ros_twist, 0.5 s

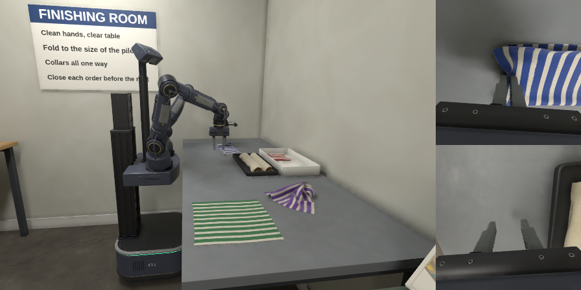R 408 -217 86, 0 0 -100, 100 0 0, 41. L 509 166 20, 0 -6 -100, 5 -100 6, 5. Base. Camera 206 -1507 401, 15 96 -22, 99 -15 1

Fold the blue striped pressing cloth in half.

right_twist: {linear: {x: 0.000, y: 0.000, z: 0.001}, angular: {x: 0.00, y: 0.00, z: 0.00}}
right_gripper: {position: 0.041}
left_twist: {linear: {x: -0.001, y: -0.041, z: 0.061}, angular: {x: 0.17, y: 0.00, z: 0.00}}
left_gripper: {position: 0.007}
cmd_vel: {linear: {x: 0.000, y: 0.000}, angular: {z: 0.000}}
